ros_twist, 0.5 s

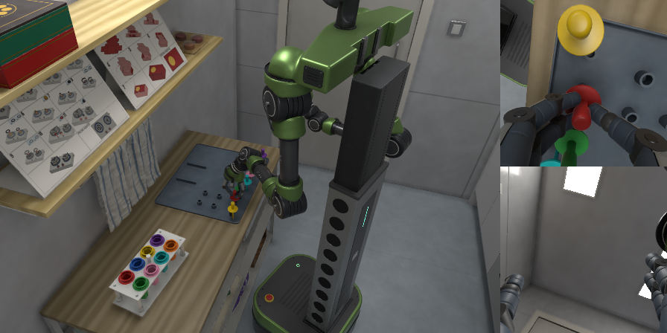R 303 -222 1352, 19 -1 98, -98 1 19, 126, tips 0 -75 146, 12 74 147, -12 74 147. L 381 128 854, 0 0 -100, 89 46 0, 5, tips 0 13 145, 12 -12 146, -12 -7 146. Base. Camera -518 1155 2122, 48 -61 -63, -78 -63 1

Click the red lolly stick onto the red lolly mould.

right_twist: {linear: {x: 0.000, y: 0.000, z: 0.000}, angular: {x: 0.00, y: 0.00, z: 0.00}}
right_gripper: {position: 0.126}
right_thumb: {thumb_x: 0.000, thumb_y: 0.000, thumb_z: 0.000}
right_index: {index_x: 0.000, index_y: 0.000, index_z: 0.000}
right_middle: {middle_x: 0.000, middle_y: 0.000, middle_z: 0.000}
left_twist: {linear: {x: 0.001, y: 0.026, z: 0.130}, angular: {x: 0.00, y: 0.00, z: 0.05}}
left_gripper: {position: 0.004}
left_thumb: {thumb_x: 0.000, thumb_y: 0.000, thumb_z: 0.000}
left_index: {index_x: 0.000, index_y: 0.000, index_z: 0.000}
left_middle: {middle_x: 0.000, middle_y: 0.000, middle_z: 0.000}
cmd_vel: {linear: {x: 0.000, y: 0.000}, angular: {z: 0.000}}
